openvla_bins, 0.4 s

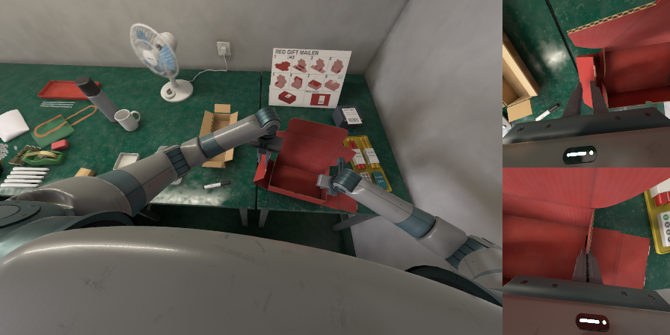R 346 90 868, 9 16 98, 96 25 -13, 2. L 53 -32 824, 0 47 88, 96 25 -13, 20. Base. Camera 831, 0 -47 -88

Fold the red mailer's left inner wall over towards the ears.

128 128 128 128 128 128 0 159 145 132 124 140 122 160 128 128 128
